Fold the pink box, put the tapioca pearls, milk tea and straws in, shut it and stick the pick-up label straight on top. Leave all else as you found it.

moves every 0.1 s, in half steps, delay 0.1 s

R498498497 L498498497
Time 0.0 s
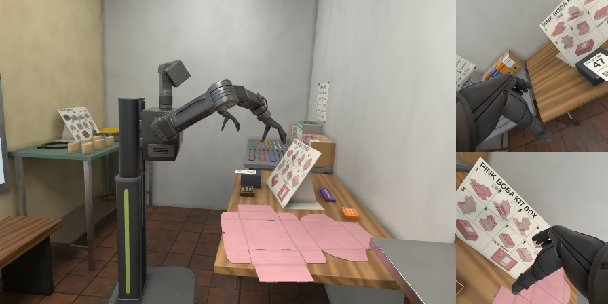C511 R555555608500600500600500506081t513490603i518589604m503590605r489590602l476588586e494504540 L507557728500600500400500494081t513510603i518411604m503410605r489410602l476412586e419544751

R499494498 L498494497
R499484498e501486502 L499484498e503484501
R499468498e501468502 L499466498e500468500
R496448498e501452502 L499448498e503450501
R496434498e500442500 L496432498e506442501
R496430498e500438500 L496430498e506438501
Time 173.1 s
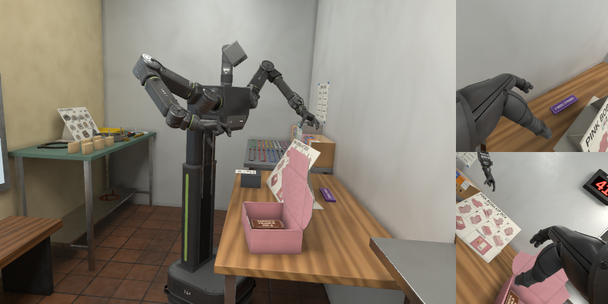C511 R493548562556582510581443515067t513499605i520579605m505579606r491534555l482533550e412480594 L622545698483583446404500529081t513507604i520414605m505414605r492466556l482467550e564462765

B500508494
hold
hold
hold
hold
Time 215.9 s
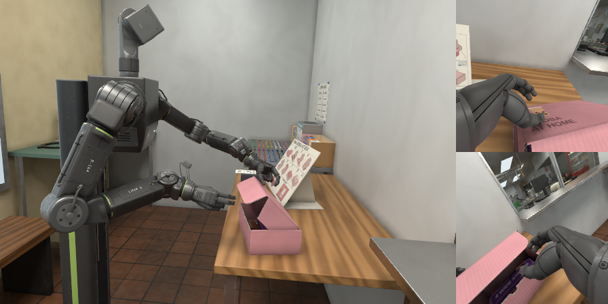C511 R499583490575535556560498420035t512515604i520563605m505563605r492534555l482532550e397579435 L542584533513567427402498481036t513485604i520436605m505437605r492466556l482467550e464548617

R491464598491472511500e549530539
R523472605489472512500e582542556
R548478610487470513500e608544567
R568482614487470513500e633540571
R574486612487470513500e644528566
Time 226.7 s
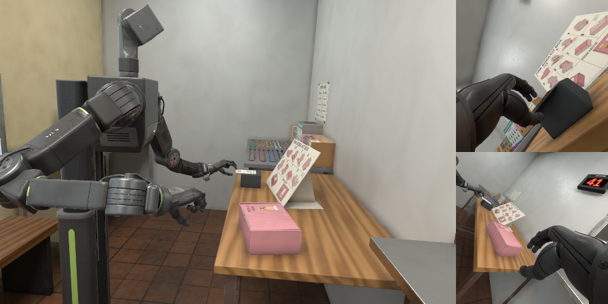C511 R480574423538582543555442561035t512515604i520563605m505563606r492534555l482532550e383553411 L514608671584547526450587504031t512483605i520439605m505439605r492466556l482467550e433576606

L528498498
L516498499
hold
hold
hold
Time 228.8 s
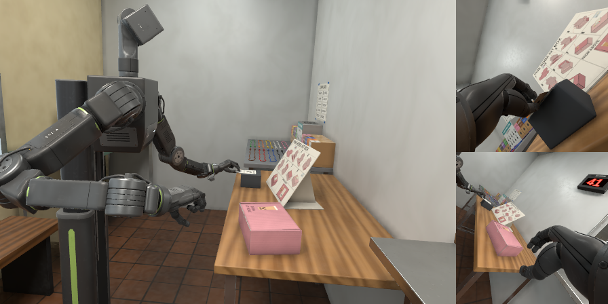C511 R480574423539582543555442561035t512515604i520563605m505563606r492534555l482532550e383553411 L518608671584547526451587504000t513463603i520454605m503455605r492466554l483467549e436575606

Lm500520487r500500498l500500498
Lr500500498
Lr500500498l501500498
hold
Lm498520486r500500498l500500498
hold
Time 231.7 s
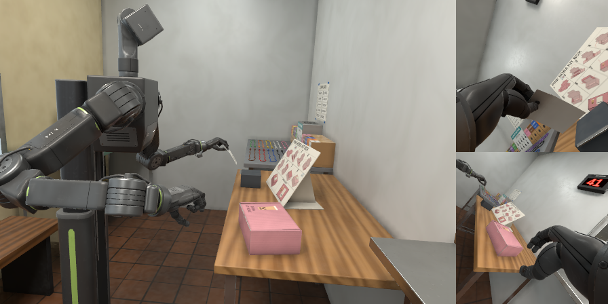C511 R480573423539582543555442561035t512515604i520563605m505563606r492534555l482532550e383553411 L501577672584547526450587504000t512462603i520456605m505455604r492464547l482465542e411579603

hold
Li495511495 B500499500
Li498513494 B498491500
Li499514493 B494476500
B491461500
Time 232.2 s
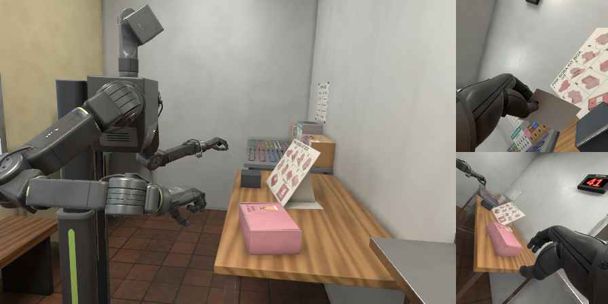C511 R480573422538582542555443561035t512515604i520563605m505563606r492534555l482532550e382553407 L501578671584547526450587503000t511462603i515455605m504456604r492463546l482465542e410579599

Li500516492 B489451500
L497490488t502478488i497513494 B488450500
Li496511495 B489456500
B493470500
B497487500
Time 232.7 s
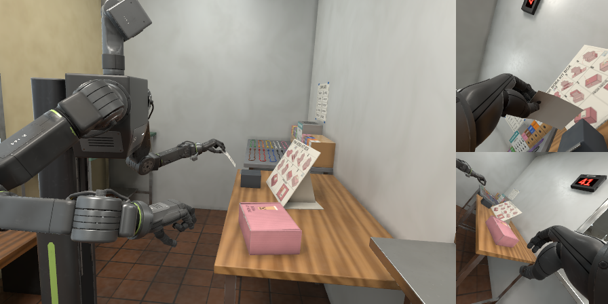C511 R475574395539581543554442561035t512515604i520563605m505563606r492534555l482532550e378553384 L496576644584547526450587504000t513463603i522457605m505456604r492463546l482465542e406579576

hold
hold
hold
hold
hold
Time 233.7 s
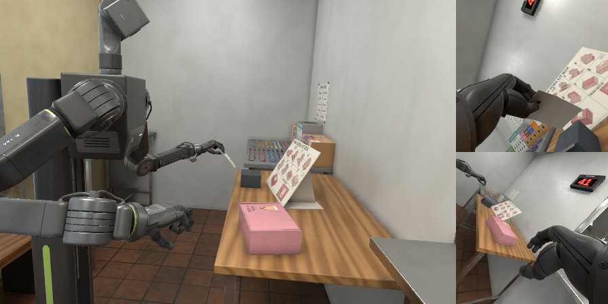C511 R475573396539582543555442561035t512515604i520563605m505563606r492534555l482532550e378553384 L496577645584547526450587504000t513463603i522456605m505456604r492463546l482465542e406579576

Le436460548
Le428448558
Le435442561
Li495512494e446440559
Le456438556
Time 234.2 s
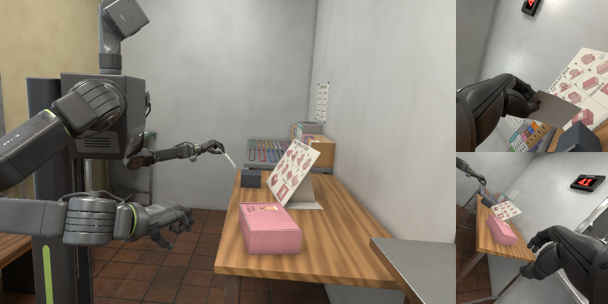C511 R475573395539582543555442561035t512515604i520563605m505563606r492534555l482532550e378553384 L496577645584547526451587504000t513463603i521456605m505456604r492463546l482465542e394570586

Le464438554
Le472438551
Li498514493e478438549
Le485434549
Le489432548
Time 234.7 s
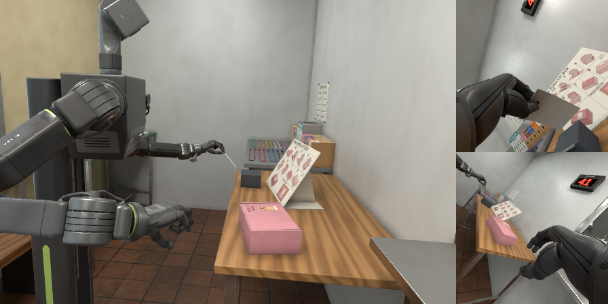C511 R475573395539582543555442561035t512515604i520563605m505563606r492534555l482532550e378553384 L496577644584547526450587504000t512463603i521456605m505456604r492463546l482465542e389559596

Li494510495e495426549
Le502422552
Le510414554
Li498513493e521406556
R505500504 L500500493e525410548
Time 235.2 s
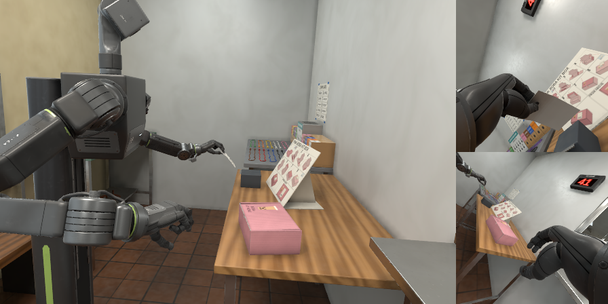C511 R475573395539582543555442561035t512515604i520563605m505563606r492534555l482532550e378553384 L496577644584547526450587504000t511463603i517456605m505456604r492463546l482465542e389543606

R530506530495496503500 L496500455500496500500e492454517
R559512562488492508500 L489500409502492499500i496510495e455506480
R582518589484488508500 L483498369503490498500e424552445
R593520601481486511500 L480494349504490495500t504474486i495510495m499515489e417576424
R599520607481486511500 L480492342504490495500t505471483i495513493m499517488e421590406
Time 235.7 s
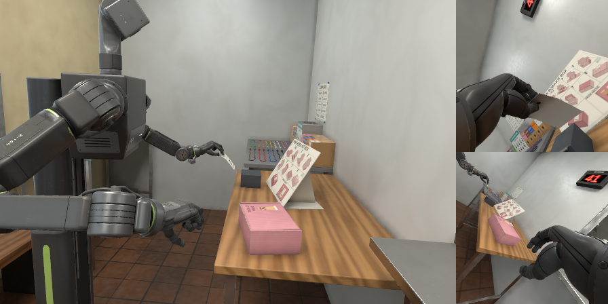C511 R483576404534585540554448566035t512515604i520563605m505563606r492534555l482532550e387551376 L494578632583547530451587503000t512464603i521457604m505456604r492463546l482465542e382543603

R600520608481486511500 L481492341504492495500t506468480i495515492m499519487
R601520610481486511500 L483492340504492495500t506466478i495516491m498519486
R599520609481488511500e675444448 L483492340504492495500i496517491
R596520602480488509500e667480483 L485492343504492495500t506467479i497518490
R591520595481490508500e652528520 L486492348502492496500
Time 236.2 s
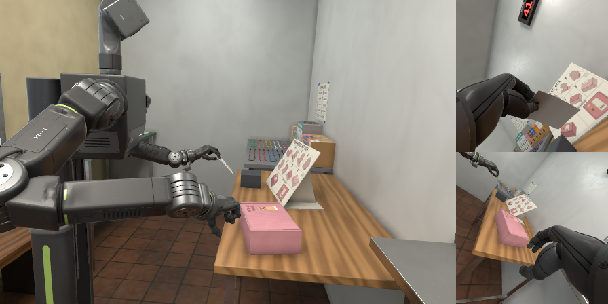C511 R502580426523592532551461577035t512515604i520563605m505563606r492534555l482532550e418543364 L490577602582544537452588502000t512463603i519456604m505456604r492463546l482465542e370562580

R594518596481488508500e642566553 L493492350502494496500e486562372
R597518603480488509500 L503492351502494496500e498558376
R601518610480486509500 L521492353501496497500e517554389
R602516614480486509500 L539494358e538552414
R601516617480486509500 L558494361499498498500e561552447
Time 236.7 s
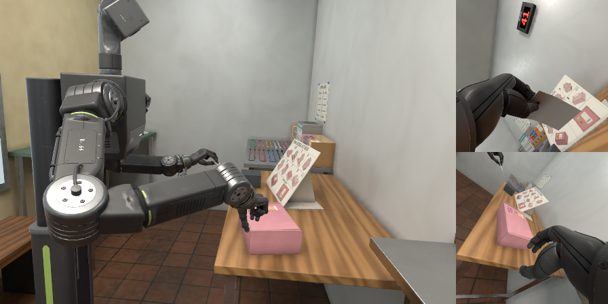C511 R520585443514597521546474585035t512515604i520563605m505563606r492534555l482532550e445556377 L490576574581542542454589500000t512463603i519456604m505456604r492463546l482465542e370574556

R601516617478486510500 L573494366497500499500e584554474
R601518617478486510500 L583494369e605554494
R599518617479486512500 L589496372497502502500e623552503
R599518617481486511500 L592496372498502504500e636548504
R596516613480486509500 L594496371498504504500e648540501
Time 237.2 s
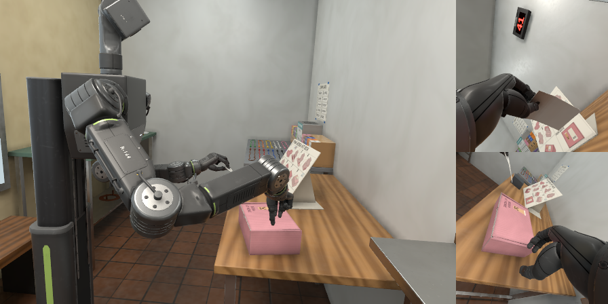C511 R540589464505599510540489591035t512515604i520563605m505563606r492534555l482532550e471558402 L504575549580543542454589498000t512463603i519456604m505456604r492463546l482465542e389584553

R574512588485488506500 L594496368498504504500e656530495
R543506556 L594494368e664520488
R516500528496496501500 L594494368498502504500e668508480
L594492368e668496470
L595492370498502504500e655486448
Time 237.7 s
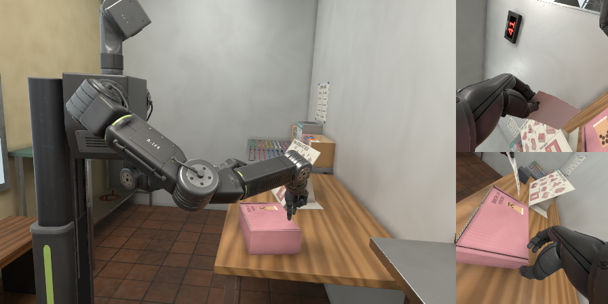C511 R551591477500600502534498594035t512515604i520563605m505563606r492534555l482532550e481553417 L522575524579546541451587497000t512463603i519456604m505456604r492463546l482465542e418588550

R498498501 L593492374e634480423
L572492403
L544492436
hold
Lt506469480i497516491
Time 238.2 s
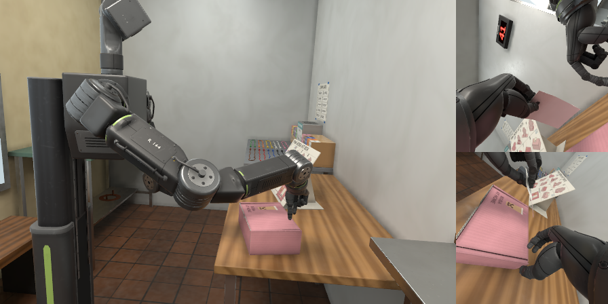C511 R551591477501600502534498594035t512515604i520563605m505563606r492534555l482532550e481553417 L537575505578547540450586497000t512463603i519456604m505456604r492463546l482465542e436585539

Lt504476487i498513494m498516489
Lt504478489i498512495m498515490
Li499513494
Li501515493
Lt502477488i497512494
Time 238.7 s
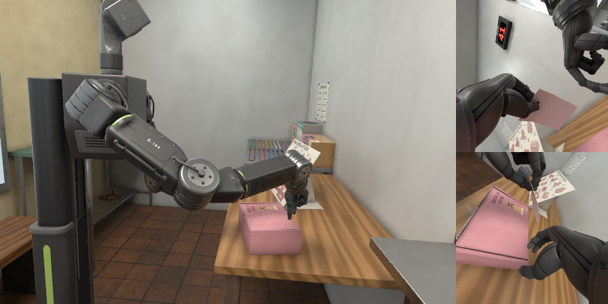C511 R551591477501600502534498594035t512515604i520563605m505563606r492534555l482532550e481553417 L537575504579547540450587497000t513464604i520456605m506457603r492463546l482465542e436585538

L499498503
Li499514493
hold
hold
Lt500476487i496508496
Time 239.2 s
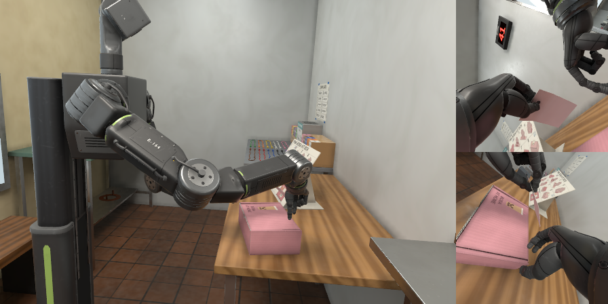C511 R551591477501600502534498594035t512515604i520563605m505563606r492534555l482532550e481553417 L537575504579547540450587497000t514464604i522458604m506457604r492463546l482465542e436585539

Li495505498
hold
L496506501497500499500i497509496
L492528498494502499500i497512494
L489548498492502498500
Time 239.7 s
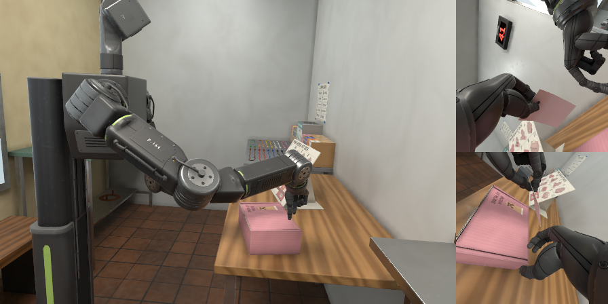C511 R551591477501600502534498594035t512515604i520563605m505563606r492534555l482532550e481553417 L537575504579547539450587496000t513464603i519456605m506457603r492463546l482465542e436585539

L488562496490504500500
L488564496i500513494m498513491
L491554497493502500500i500514493
L493542497i499512494
L496528501i496507497
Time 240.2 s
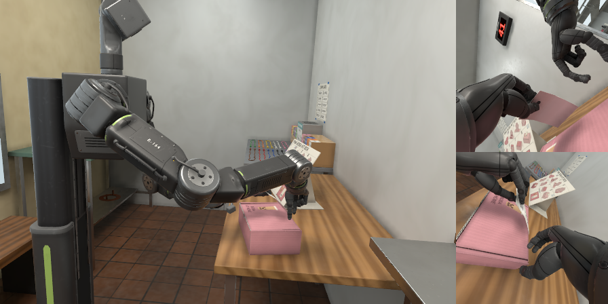C511 R551591477501600502534498594035t512515604i520563605m505563606r492534555l482532550e481553417 L536586503580549536450587493000t513464603i521457604m505457603r492463546l482465542e434586539

R496498515 L496522501500500500500
R492498552 L488520501i497508496
R487500591 L483524500t502477488i498511495
R484500619 L476532500
R484502629 L473540499
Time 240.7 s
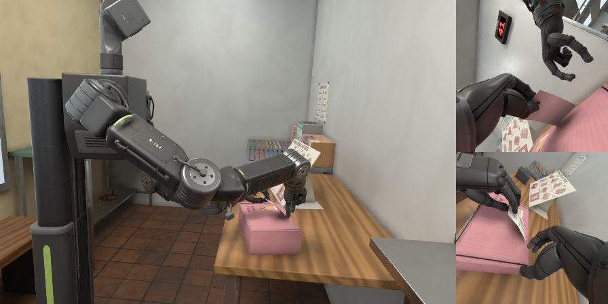C511 R550591484500600502534498594035t512515604i520563605m505563606r492534555l482532550e482553423 L534591503580549536450587492000t513464603i521456605m505457603r492463546l482465542e432586539

R484508622 L473546499i497509496
R484522601 L474548498
R485544566 L479550497e497500502
R486558536 L484544498
R490558514 L490530500
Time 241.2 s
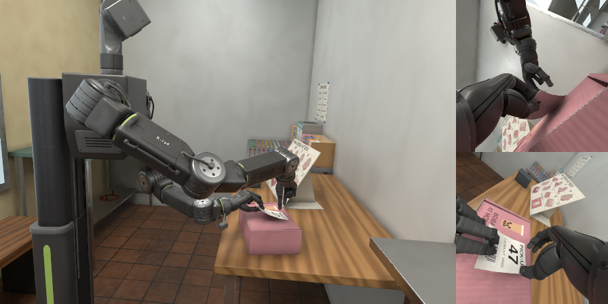C511 R548596504500600502534498594035t512515604i520563605m505563606r492534555l482532550e483553436 L530600503580549535451587492000t513464603i521456605m505457603r492463546l482465542e430587539

R493548504
R496536501
R497526499 L497500499
R497518499
hold
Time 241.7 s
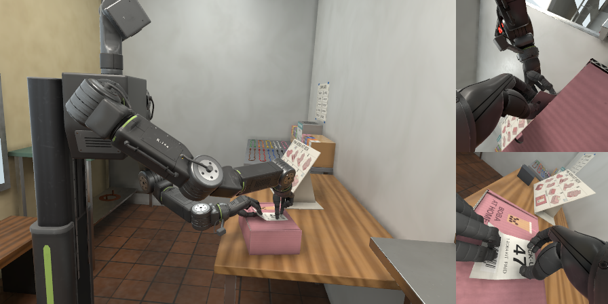C511 R547604505501600502534498594035t513515604i520563605m505563605r492534555l482532550e482555438 L529603503580549536450587492000t513464603i521456605m505457603r492463546l482465542e430586539

Lt502475486i496510495m498515490
hold
Rm500501500 Lt502476488m498514491
Lt503473485i497513494m498516490
Rt500501500 L498498501t501483492i499508496m499510494
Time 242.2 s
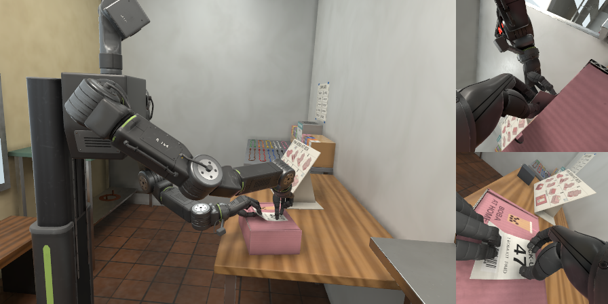C511 R547604505501600502534498594036t513515604i520563605m505563605r492534555l482532550e482555439 L529603503580549536450587493000t512464603i519456604m506457604r492463546l482465542e430586539

L498494501t500497499i499501500m500502499
L498492501t500501500i499499500m501499500
L498488501t500501500i500498500m503498500
Rt500501501 L498488501t500502500i500498500m501498500
L498488501t499502500i500497500m500497500
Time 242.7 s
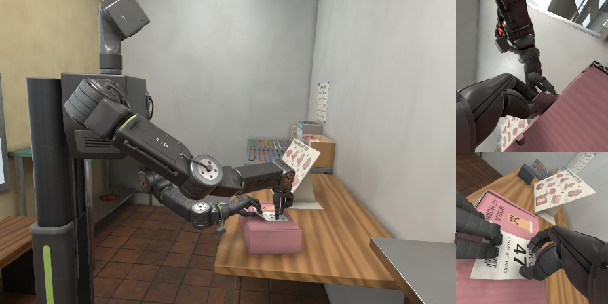C511 R547604505501600501534499594036t513515604i520563605m505563605r492534555l482532550e482555439 L529602503580549535450586492000t513466604i520455605m505455604r492463546l482465542e430587539

L497490499t499508500i500492501m500492501r500501502l500501502
L497492499t499510500i500492501m500492501r500501503l500502504
Lt499510500m500493501r500502506l500501503
Lt499507499i500497500r500501503l501501505
Rt500502500 Li500498500r500502503
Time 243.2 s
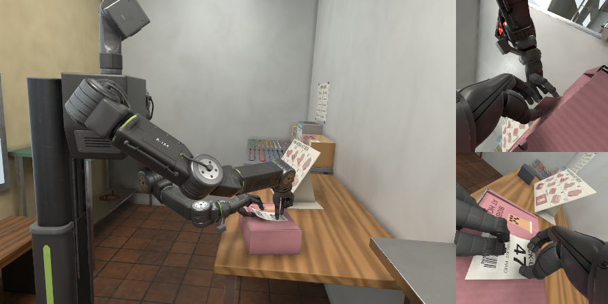C511 R547604505500600501534499594036t513515605i520563605m505564605r492534555l482532550e482555439 L529600503580549536450586492020t513478605i520446606m505446605r492465551l482466546e430587539

L497498499t498502499r500501503
hold
Lt498499500l500500501
Rm500499500 Lt498498500r500500502l500500501
Lt498497500
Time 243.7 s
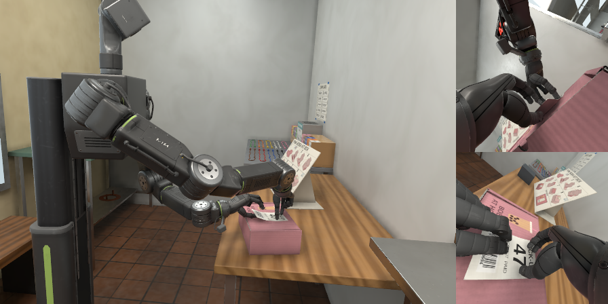C511 R547604505501600501534499594036t513515605i520563605m505564605r492534555l482532550e482555439 L529600503580549536451587492023t513481604i520445606m505445605r492467554l482467549e430587540

Lt498497500
Rt499502499 L490498500
L484500498t501498500
L474500498
L469500497
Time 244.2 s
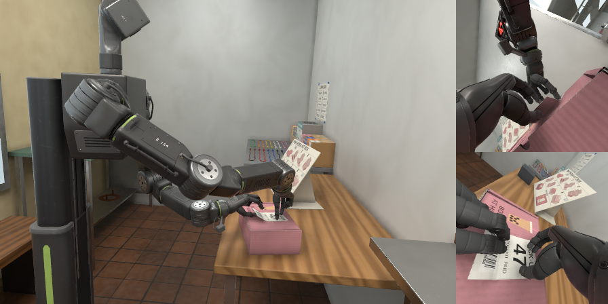C511 R547604505501600501534498594036t513515604i520563605m505563605r492534555l482532550e482555439 L528600503580549535450586492020t512477604i520445606m505445605r492467556l482467550e428587540

L459498496
L454500497
Rm500500501 L464498498
Rt500503500 L477500499
hold
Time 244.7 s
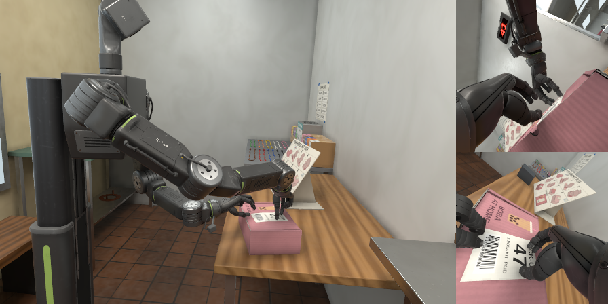C511 R547604505501600502534498594036t513515604i520563605m505563605r492534555l482532550e482555439 L520600502580549535450586492019t513477604i520445606m505445605r492467556l482467550e423588541

hold
Rt500504501
hold
hold
hold
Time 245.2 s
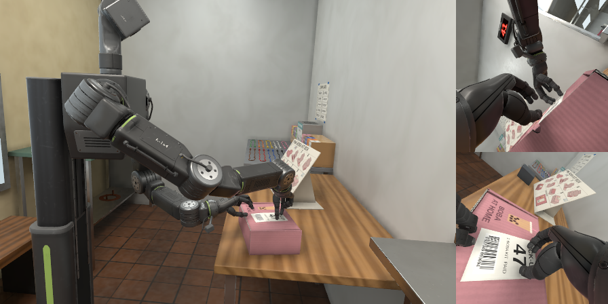C511 R547604505501600502534498594035t513515605i520563605m505563606r492534555l482532550e482555439 L520600502580549535450587492019t513477604i520445606m505445605r492467556l482467550e423588541

hold
Rm501500500 L500502500
hold
Rt499503499
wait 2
Rm500501500
hold
R496498498m499501501 L488492515
